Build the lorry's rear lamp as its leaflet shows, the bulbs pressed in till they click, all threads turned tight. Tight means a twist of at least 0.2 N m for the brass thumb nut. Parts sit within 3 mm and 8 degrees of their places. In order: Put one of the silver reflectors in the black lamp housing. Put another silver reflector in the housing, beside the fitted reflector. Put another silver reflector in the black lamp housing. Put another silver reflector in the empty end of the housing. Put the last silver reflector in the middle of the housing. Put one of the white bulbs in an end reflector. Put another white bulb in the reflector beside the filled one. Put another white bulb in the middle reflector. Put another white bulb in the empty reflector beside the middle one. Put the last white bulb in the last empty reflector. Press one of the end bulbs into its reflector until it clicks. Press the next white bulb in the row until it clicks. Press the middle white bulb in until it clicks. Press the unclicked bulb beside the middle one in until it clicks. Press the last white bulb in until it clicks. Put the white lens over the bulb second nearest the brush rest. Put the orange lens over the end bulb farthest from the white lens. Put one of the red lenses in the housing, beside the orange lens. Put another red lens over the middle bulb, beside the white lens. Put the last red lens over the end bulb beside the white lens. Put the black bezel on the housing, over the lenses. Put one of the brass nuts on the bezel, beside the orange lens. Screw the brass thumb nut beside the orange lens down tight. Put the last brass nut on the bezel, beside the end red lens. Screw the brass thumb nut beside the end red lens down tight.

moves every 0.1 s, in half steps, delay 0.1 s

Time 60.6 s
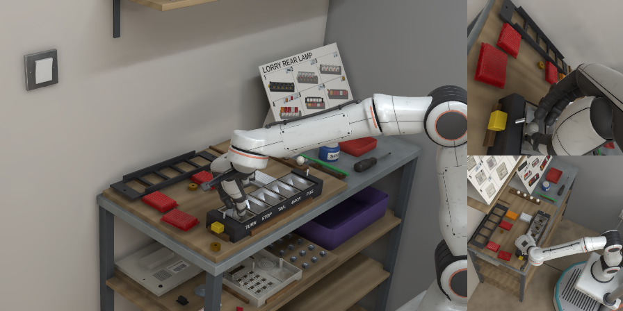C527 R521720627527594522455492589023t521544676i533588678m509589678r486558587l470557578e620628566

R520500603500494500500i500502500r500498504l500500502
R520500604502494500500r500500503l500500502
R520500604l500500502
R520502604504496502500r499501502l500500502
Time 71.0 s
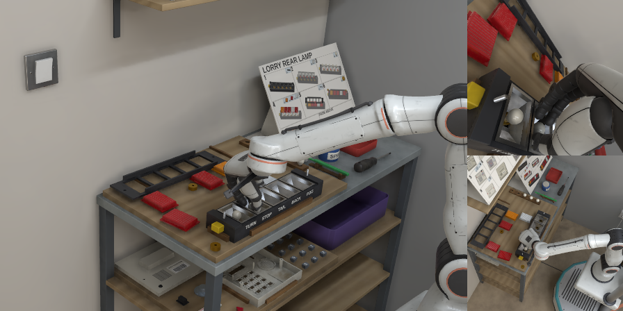C527 R531726637530591530446490583022t521545677i533587678m509588678r486558591l469555582e625627566

Rr500499502
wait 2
R504476504t500497500i500504500m500502500
R506456516500502502500
R513462549498506502500t500498500i500502500
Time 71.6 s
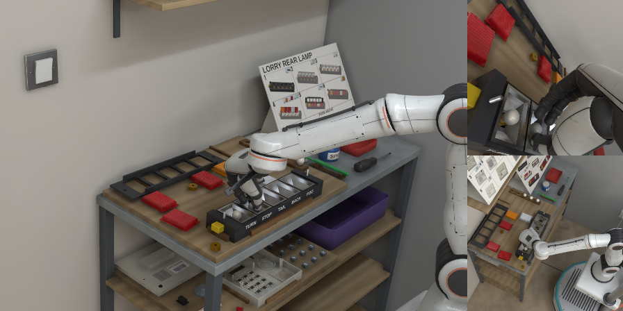C527 R531722638529591530446489584026t521543677i533591678m509590678r486557593l469555584e627626565

R518484585498510502500
R523498606498512502500
R523502608498510504500
R525502608500510504500
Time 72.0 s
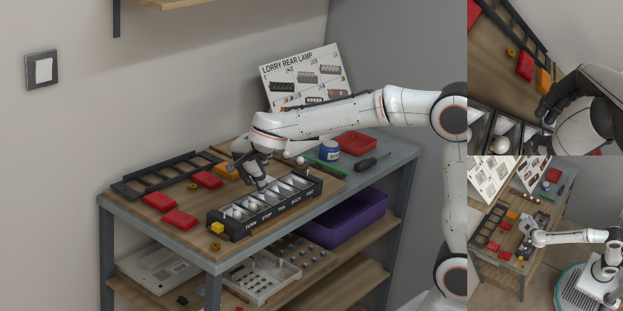C527 R534720655530592526452491587027t521542677i533591678m509590678r486557593l469555584e624627569

R525500608500510504500
R523500608500512504500
R523500608503512506500
R523500606502510504500
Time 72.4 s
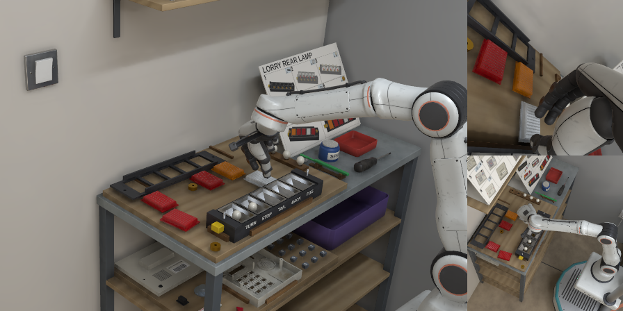C527 R539721679530593522460492591027t521542677i533591678m509590678r486557593l469555584e619630577

R525500608502510504500
R523502606502510504500
R523500608503512506500
R523500606503512506500
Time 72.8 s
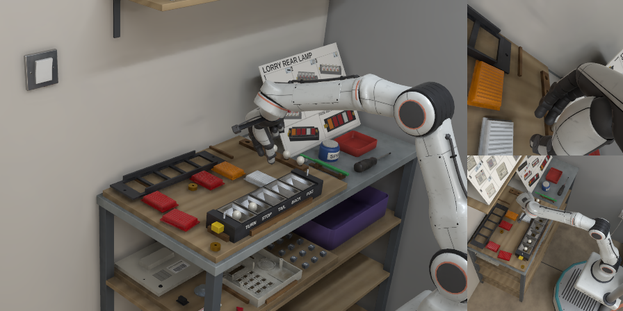C527 R544722702529594518468491594027t521542677i533591678m509590678r486557593l469555584e613635589

R525500606502510504500
R521502592502508504500
R518500577504508504500
R512498557504506502500
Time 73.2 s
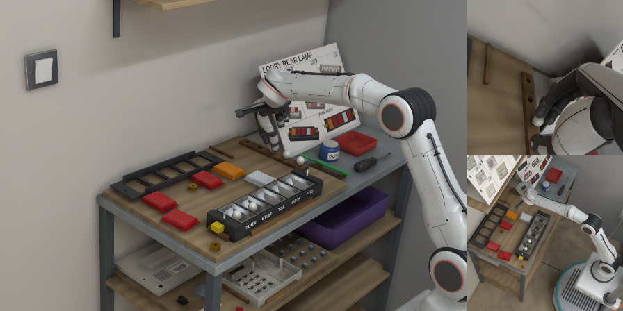C527 R549722724528595515476491597027t521542677i533591678m509590678r486557593l469555584e609643602

R506498536
R504498516
R502498504502500502500
hold
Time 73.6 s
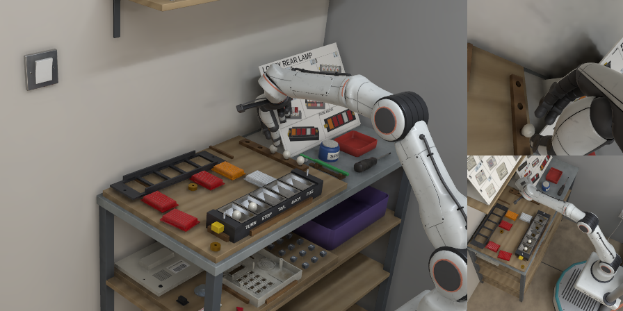C527 R550723730528595516478491597027t521542677i533591678m509590678r486557593l469555584e607648608

hold
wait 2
R500498498
hold
R500498498
